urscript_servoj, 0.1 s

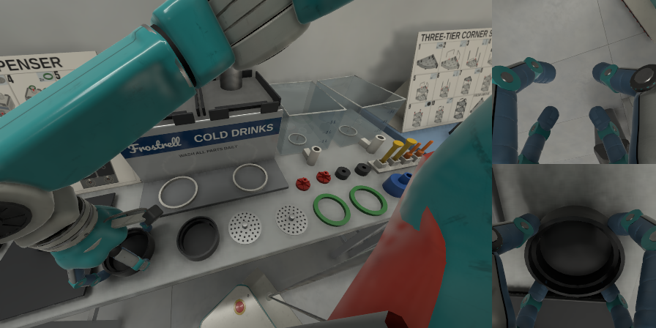R joints 67 1 -92 72 63 -72 -20, 349 61 764, 7 -3 -100, -36 93 -5, 74, tips 0 -44 123, 44 0 123, 0 43 123, -43 0 123. L joints 92 105 -121 135 -99 57 -45, 272 429 943, 1 0 -100, 0 -100 0, 45, tips 0 30 123, 29 0 123, 0 -29 123, -29 0 123. Torso joints 502. Base. Head -40 47. Camera 137 -51 1095, 52 -44 -73, -64 -77 0
servoj([1.1748, 0.0125, -1.6123, 1.2620, 1.1068, -1.2519, -0.3482]) # right
rq_move(106) # right
set_thumb([0.000, -0.044, 0.123]) # right
set_index([0.044, 0.000, 0.123]) # right
set_middle([0.000, 0.043, 0.123]) # right
set_ring([-0.043, 0.000, 0.123]) # right
servoj([1.6131, 1.8334, -2.1096, 2.3535, -1.7293, 0.9890, -0.7770]) # left
rq_move(164) # left
set_thumb([0.000, 0.030, 0.123]) # left
set_index([0.029, 0.000, 0.123]) # left
set_middle([0.000, -0.029, 0.123]) # left
set_ring([-0.029, 0.000, 0.123]) # left
set_torso([0.502])
set_base([0.000, 0.000, 0.0000])
set_head([-0.6928, 0.8199])

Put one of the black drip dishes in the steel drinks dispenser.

servoj([1.1813, 0.0229, -1.6071, 1.2807, 1.1097, -1.2597, -0.3429]) # right
rq_move(136) # right
set_thumb([0.000, -0.034, 0.121]) # right
set_index([0.019, 0.000, 0.117]) # right
set_middle([0.000, 0.020, 0.117]) # right
set_ring([-0.019, 0.000, 0.117]) # right
rq_move(162) # left
set_index([0.030, 0.000, 0.123]) # left
set_middle([0.000, -0.030, 0.123]) # left
set_ring([-0.030, 0.000, 0.123]) # left
